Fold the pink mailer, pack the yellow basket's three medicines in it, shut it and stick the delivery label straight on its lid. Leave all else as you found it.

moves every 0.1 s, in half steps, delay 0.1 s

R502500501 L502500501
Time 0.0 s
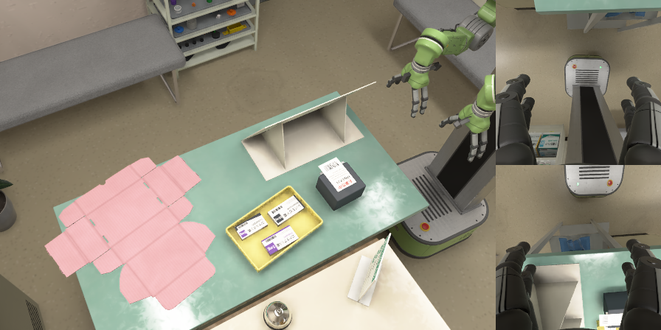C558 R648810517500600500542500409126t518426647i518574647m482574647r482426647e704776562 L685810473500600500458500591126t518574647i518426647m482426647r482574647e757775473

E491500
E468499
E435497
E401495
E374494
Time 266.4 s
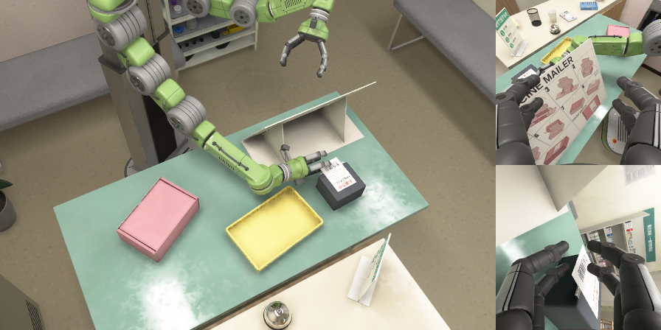C558 R576833466586526544537409482024t518480647i518520647m482520646r482480646e462791480 L552771513470559425407500538104t519560647i518440647m482439646r482560646e507772582

hold
hold
hold
hold
hold
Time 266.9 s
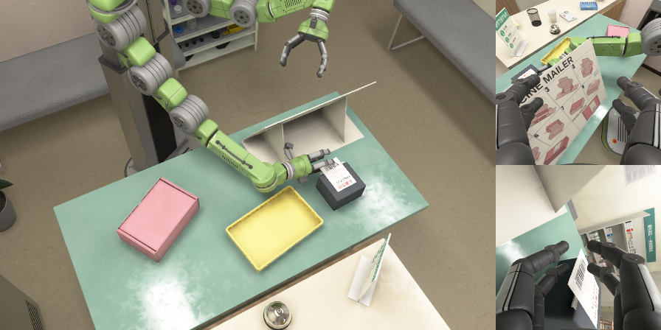C558 R577833466586526544537409482024t518480647i518520647m482520646r482480646e463791481 L552771513470559425407500538104t519560647i518440647m482439646r482560646e507772582

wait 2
R497498500t500505500i500495500m500496500r500504500 Lt500494500i500505500m500507500r500494500
R499498498 Lt500489500i500511500m500512500r500488500
Rt500505500i500495500m500496500r500504500 Lt500489500i500512500m500513500r500487500
R500496500t500505500i500495500m500496500r500505500 Lt500492500i500512500m500513500r500487500
Rt500505500i500495500m500496500 Li500512500m500513500r500487500
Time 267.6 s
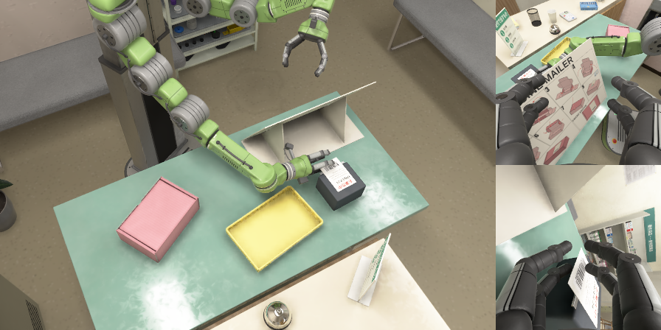C558 R577833466586526544537409482013t518485647i518515647m482516646r482484646e463791480 L551771513470559425407500538083t519549647i518450647m482451646r482549646e507772582

Rt500505500i500495500m500496500r500505500 Lt500496500i500512500m500513500r500488500
Rt500505500i500495500m500496500r500505500 Lt500495500i500512500m500512500r500488500
Rt500505500i500495500m500496500r500505500 Lt500492500i500512500m500512500r500488500
Rt500505500i500495500m500496500r500505500 Lt500491500i500512500m500512500r500488500
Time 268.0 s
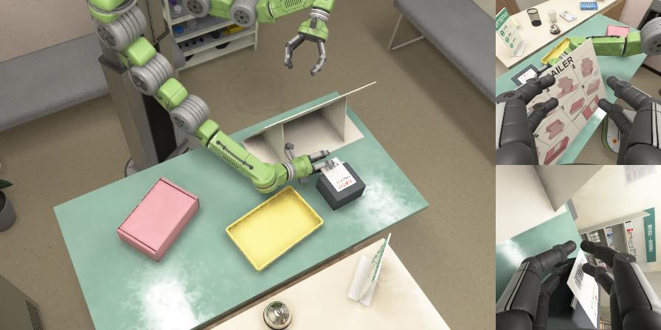C558 R577833466586526544537409482001t518492647i518509647m482512646r482489647e463790480 L551771513470559425407500538064t519544647i518464647m482466646r482535646e507772582

R498496501503500500500i500495500m500495500r500505500 Lt500488500i500512500m500511500r500488500
R499486498511502502500m500495500r500505500 Lt500488500i500512500m500511500r500488500
R499474496518504505500m500498500 Lt500488500i500512500m500511500r500488500
R501468494523504506500t500505498i500493497m500496498r500505498 Lt500488500i500512500m500511500r500489500
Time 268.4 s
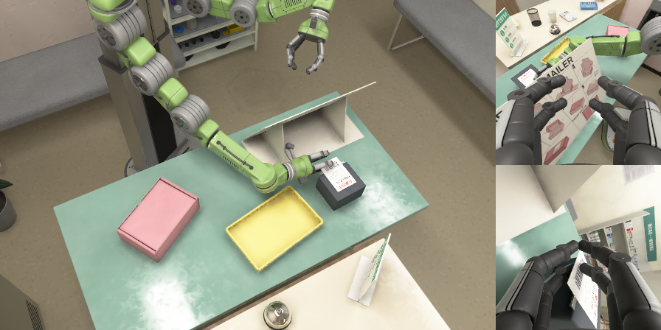C558 R577831465586525544537410477000t518494647i518507648m482508647r482493647e463790480 L551771513470559425407500538036t519530647i518478647m482479646r482521647e507772582

R500466493523504506500r500505497 Lt500488500i500506500m500504500r500495500
R503462491522504504500r500504497 Lt500488500i500506500m500505500r500495500
R504462488521504502500 Lt500498499i500504499m500504499r500496499
R505460482520504501500 Lt500496498i500511497m500511497r500489497
